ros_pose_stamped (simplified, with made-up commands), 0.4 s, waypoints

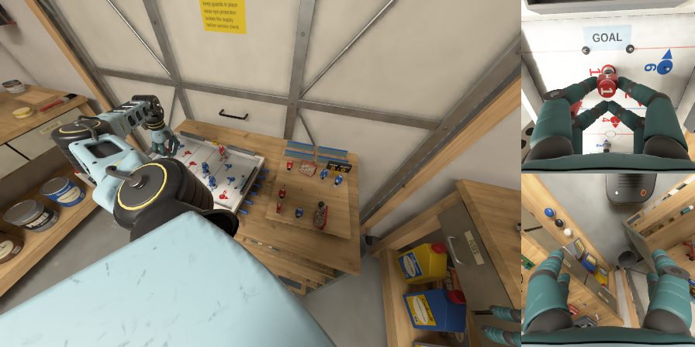R 357 -203 289, 0 0 -100, 0 100 0, 112, tips 19 -66 131, 19 66 131, -19 66 131, -19 -66 131. L 112 756 73, -3 0 -100, 88 47 -3, 19, tips 19 17 129, 19 -18 130, -19 -4 127, -19 5 127. Base. Head 53 50. Camera 97 61 603, 38 52 -77, 80 -60 0
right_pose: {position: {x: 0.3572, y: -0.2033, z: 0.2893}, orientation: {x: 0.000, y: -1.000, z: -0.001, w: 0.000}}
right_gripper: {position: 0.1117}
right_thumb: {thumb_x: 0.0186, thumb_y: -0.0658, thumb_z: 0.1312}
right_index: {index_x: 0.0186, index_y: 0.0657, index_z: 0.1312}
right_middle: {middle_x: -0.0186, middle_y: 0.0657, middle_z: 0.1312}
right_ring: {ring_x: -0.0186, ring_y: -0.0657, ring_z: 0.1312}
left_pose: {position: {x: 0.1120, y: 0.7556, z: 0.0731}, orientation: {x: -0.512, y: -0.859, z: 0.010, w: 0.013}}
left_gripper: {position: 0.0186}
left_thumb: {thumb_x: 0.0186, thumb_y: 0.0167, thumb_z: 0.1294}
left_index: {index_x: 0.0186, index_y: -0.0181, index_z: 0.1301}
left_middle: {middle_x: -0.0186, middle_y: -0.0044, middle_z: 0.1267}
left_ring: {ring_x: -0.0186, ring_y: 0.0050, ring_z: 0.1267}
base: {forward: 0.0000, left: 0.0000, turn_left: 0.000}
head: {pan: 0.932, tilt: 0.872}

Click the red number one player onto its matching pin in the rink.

right_pose: {position: {x: 0.3568, y: -0.2043, z: 0.2893}, orientation: {x: 0.000, y: -1.000, z: -0.001, w: 0.000}}
left_pose: {position: {x: 0.1105, y: 0.7534, z: 0.0544}, orientation: {x: -0.513, y: -0.858, z: 0.011, w: 0.012}}
left_gripper: {position: 0.0038}
left_thumb: {thumb_x: 0.0187, thumb_y: -0.0133, thumb_z: 0.1124}
left_index: {index_x: 0.0186, index_y: 0.0259, index_z: 0.0991}
left_middle: {middle_x: -0.0186, middle_y: 0.0273, middle_z: 0.1010}
left_ring: {ring_x: -0.0186, ring_y: -0.0267, ring_z: 0.1018}
base: {forward: 0.0001, left: -0.0001, turn_left: -0.001}
head: {pan: 0.929, tilt: 0.872}
